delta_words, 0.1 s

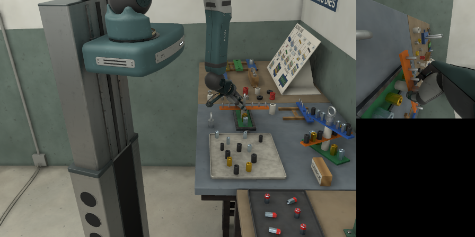R 250 600 1255, 67 74 -3, 5 0 100, 11, tips 16 29 124, 16 64 125, 6 45 62. Base. Camera 662, -2 46 89, 100 4 0

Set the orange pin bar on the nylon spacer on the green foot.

R up 1 close 11t500501500i500498499m500500500
